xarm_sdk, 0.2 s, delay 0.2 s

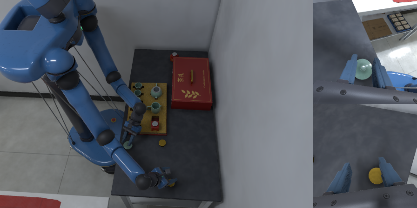R 603 -521 70, 59 40 -70, 56 -83 -1, 61. L 338 -335 55, -34 -62 -71, -88 47 0, 34. Base. Camera 557 -911 1313, -4 56 -82, 100 6 -1
right.set_servo_cartesian([602.8, -520.6, 70.3, -179.4, -45.3, 33.5])
right.set_gripper_position(552)
left.set_servo_cartesian([337.7, -335.0, 54.8, 180.0, -45.1, -118.2])
left.set_gripper_position(311)
base.move(0.0, 0.0, 0.0)

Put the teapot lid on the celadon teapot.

right.set_servo_cartesian([608.0, -544.6, 42.9, -180.0, -45.0, 31.9])
left.set_servo_cartesian([337.8, -334.9, 54.6, 180.0, -45.1, -118.1])
